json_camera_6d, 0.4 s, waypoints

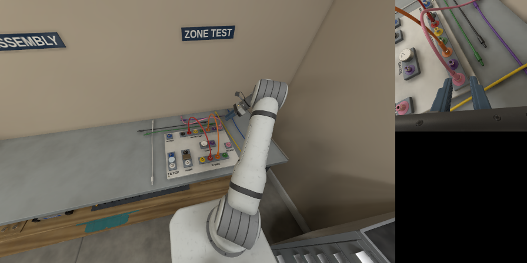R 198 -94 888, -71 54 46, 12 -56 82, 27. Base. Head -13 46. Camera 675, 0 -70 -72
{"arm": {"position": [0.198, -0.094, 0.888], "rotation": [-0.699, -0.632, -0.333, 0.115, -0.560, 0.820], "gripper": 0.027}, "base": [0.000, 0.000, 0.000], "head": [-0.225, 0.802]}

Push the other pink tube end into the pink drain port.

{"arm": {"position": [0.165, -0.110, 0.899], "rotation": [-0.550, -0.820, 0.160, 0.534, -0.198, 0.822], "gripper": 0.027}, "base": [0.000, 0.000, 0.000], "head": [-0.225, 0.802]}
